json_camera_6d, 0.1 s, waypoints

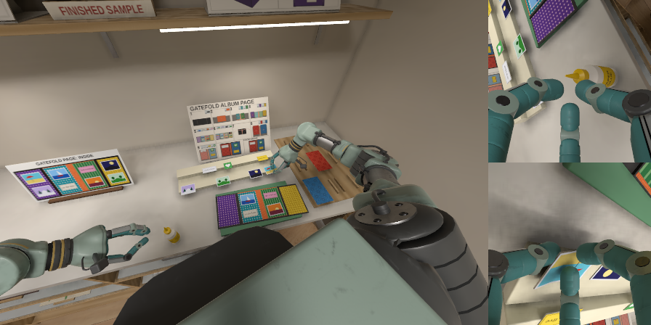R 160 35 831, -45 68 58, -85 -12 -52, 16, tips 0 -18 145, 14 8 144, -13 8 144. L -302 217 484, 60 11 79, 24 92 -31, 14, tips 0 15 147, 13 -7 147, -14 -7 147. Base. Head -29 49. Camera 686, 0 -66 -75
{"right": {"position": [0.160, 0.035, 0.831], "rotation": [0.281, 0.724, -0.630, -0.848, -0.121, -0.517], "gripper": 0.016, "thumb": [0.000, -0.018, 0.145], "index": [0.014, 0.008, 0.144], "middle": [-0.013, 0.008, 0.144]}, "left": {"position": [-0.302, 0.217, 0.484], "rotation": [0.763, -0.379, -0.523, 0.244, 0.919, -0.310], "gripper": 0.014, "thumb": [0.000, 0.015, 0.147], "index": [0.013, -0.007, 0.147], "middle": [-0.014, -0.007, 0.147]}, "base": [0.000, 0.000, 0.000], "head": [-0.498, 0.850]}

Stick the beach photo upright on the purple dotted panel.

{"right": {"position": [0.160, 0.035, 0.831], "rotation": [0.281, 0.723, -0.631, -0.848, -0.121, -0.516], "gripper": 0.015, "thumb": [0.000, -0.017, 0.145], "index": [0.013, 0.008, 0.144], "middle": [-0.012, 0.007, 0.144]}, "left": {"position": [-0.302, 0.217, 0.484], "rotation": [0.763, -0.379, -0.524, 0.244, 0.919, -0.310], "gripper": 0.015, "thumb": [0.000, 0.015, 0.147], "index": [0.014, -0.007, 0.146], "middle": [-0.014, -0.007, 0.147]}, "base": [0.000, 0.000, 0.000], "head": [-0.494, 0.849]}
